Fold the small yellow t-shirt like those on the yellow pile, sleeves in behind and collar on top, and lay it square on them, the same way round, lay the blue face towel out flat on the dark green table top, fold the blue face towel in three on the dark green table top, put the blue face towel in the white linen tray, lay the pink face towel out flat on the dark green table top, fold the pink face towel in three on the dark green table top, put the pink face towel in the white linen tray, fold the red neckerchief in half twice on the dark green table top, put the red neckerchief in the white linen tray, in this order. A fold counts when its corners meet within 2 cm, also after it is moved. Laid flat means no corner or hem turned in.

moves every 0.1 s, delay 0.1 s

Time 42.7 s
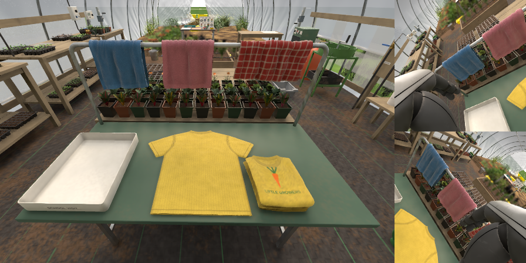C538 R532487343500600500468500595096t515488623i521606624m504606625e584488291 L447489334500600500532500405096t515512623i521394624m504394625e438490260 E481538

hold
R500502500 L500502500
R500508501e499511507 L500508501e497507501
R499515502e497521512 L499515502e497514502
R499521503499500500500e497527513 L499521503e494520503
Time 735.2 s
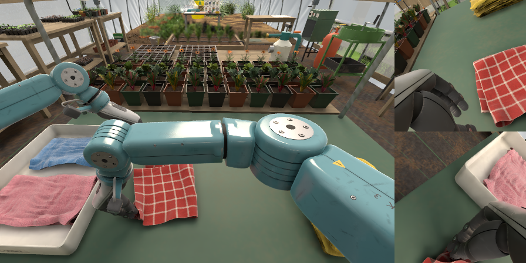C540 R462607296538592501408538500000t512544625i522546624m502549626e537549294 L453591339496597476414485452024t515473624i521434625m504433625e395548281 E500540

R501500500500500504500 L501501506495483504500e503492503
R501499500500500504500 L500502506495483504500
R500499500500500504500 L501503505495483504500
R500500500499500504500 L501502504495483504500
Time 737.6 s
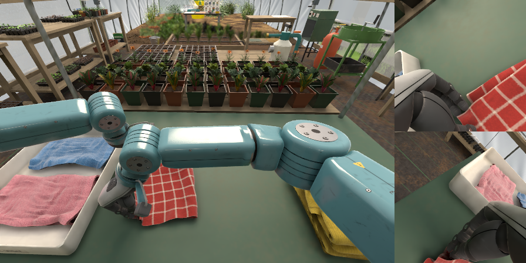C540 R462607296517599501401517500000t512544625i521546624m502549626e550554297 L457607329511591459523458412024t515473624i521434625m504433625e398544284 E500540

hold
Lt500497500i500503500m500503500
L500500501t500495500i500505500m500505500
L500500502499499500500t500495500i500505500m500505500
L500500502t500495500i500505500m500506500
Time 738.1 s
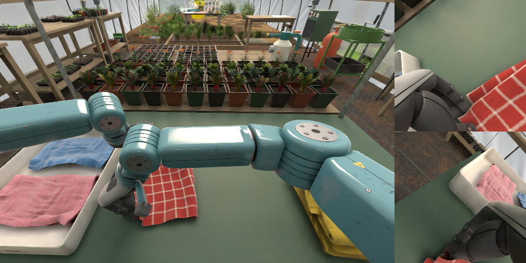C540 R462607296517599501401517500000t512544625i521546624m502549626e550554297 L457607329511591459524458412018t515470624i521437625m504437626e398545284 E500540

L501501502500500500500t500495500i500505500m500506500
L501501502t500495500i500506500m500506500
L500500503t500495500i500506500m500506500
L500500503t500495500i500506500m500506500
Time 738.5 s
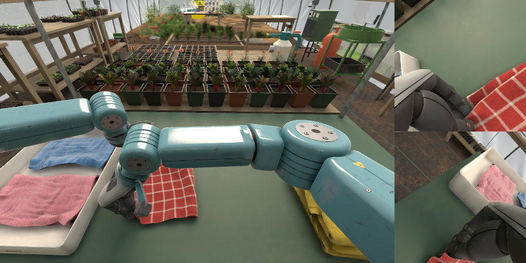C540 R462607296517599501401517500000t512544625i521546624m502549626e550554297 L457607330511591459524457413006t515464625i521443626m504444626e399545284 E500540

L500501502t500495500i500506500m500506500
L500501502t500495500i500506499m500506500
L500500502t500493499i500507498m500506499
L501500502t500491497m500504498
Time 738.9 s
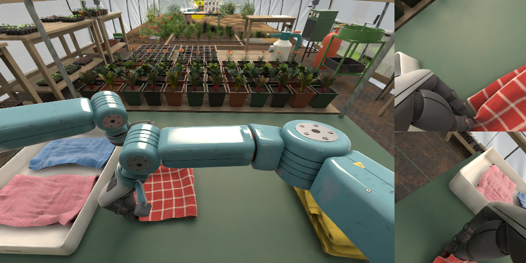C540 R462607296517599501401517500000t512544625i521546624m502549626e550554297 L457608331511591459524457413000t515462626i521447626m504449627e399545285 E500540

Lt502478492i498515494m501508495
L500501501t503467485i497522490m502511493
Lt504463482i497525488m502512493
L500500501
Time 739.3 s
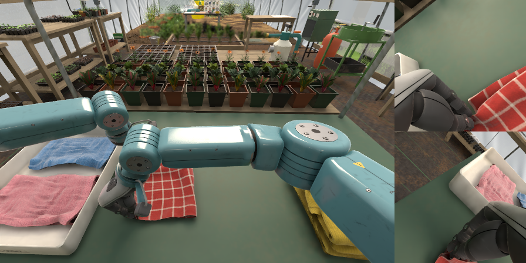C540 R462607296517599501401517500000t512544625i521546624m502549626e550554297 L457608331511591459524458413000t516461625i521448626m506450626e400545285 E500540

hold
hold
Lt506470484
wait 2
L500499500
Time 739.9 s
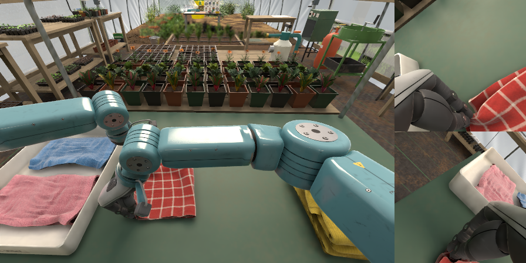C540 R462607296517599501401517500000t512544625i521546624m502549626e550554297 L458608331511591459524457413000t513455624i522450625m503455623e400545285 E500540

L500497501
L501495502
L502494502e502494501
L503495503
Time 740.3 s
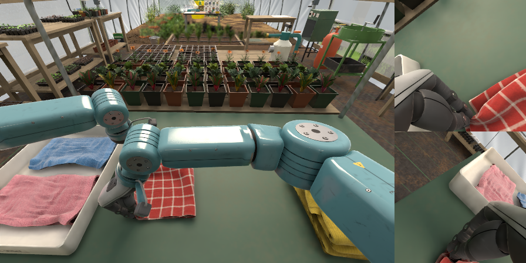C540 R462607296517599501401517500000t512544625i521546624m502549626e550554297 L458606332511591459524457413000t513455624i522450625m503455623e400545285 E500540

L504496504
L504497504
L505497504
L505499504
